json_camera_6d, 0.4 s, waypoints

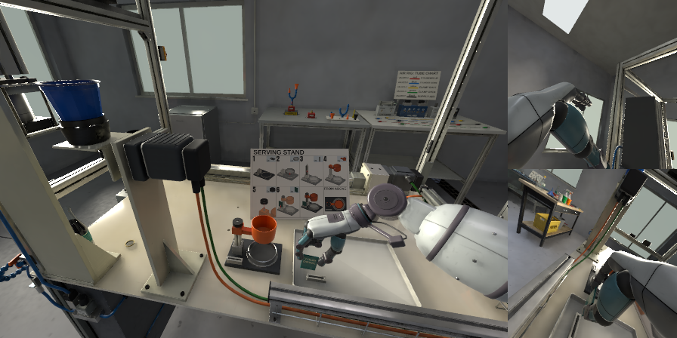R 164 252 602, -23 87 43, -96 -28 4, 23, tips 22 28 153, 22 88 154, 8 56 78. L -583 -227 72, -10 -21 97, 67 70 22, 119, tips 21 14 152, 30 -130 154, 6 -130 154. Base. Head 10 27. Camera 599, 0 -89 -45
{"right": {"position": [0.164, 0.252, 0.602], "rotation": [-0.159, 0.403, -0.901, -0.959, -0.278, 0.045], "gripper": 0.023, "thumb": [0.022, 0.028, 0.153], "index": [0.022, 0.088, 0.154], "middle": [0.008, 0.056, 0.078]}, "left": {"position": [-0.583, -0.227, 0.072], "rotation": [0.732, -0.678, -0.071, 0.674, 0.704, 0.224], "gripper": 0.119, "thumb": [0.021, 0.014, 0.152], "index": [0.030, -0.130, 0.154], "middle": [0.006, -0.130, 0.154]}, "base": [0.000, 0.000, 0.000], "head": [0.174, 0.472]}

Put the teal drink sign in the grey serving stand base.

{"right": {"position": [0.012, 0.242, 0.624], "rotation": [-0.152, 0.552, -0.820, -0.948, -0.317, -0.038], "gripper": 0.008, "thumb": [0.022, 0.042, 0.151], "index": [0.024, 0.074, 0.151], "middle": [0.008, 0.056, 0.079]}, "left": {"position": [-0.584, -0.227, 0.072], "rotation": [0.732, -0.678, -0.070, 0.674, 0.704, 0.224], "gripper": 0.119, "thumb": [0.021, 0.013, 0.152], "index": [0.030, -0.130, 0.154], "middle": [0.006, -0.130, 0.154]}, "base": [0.000, 0.000, 0.000], "head": [0.174, 0.472]}
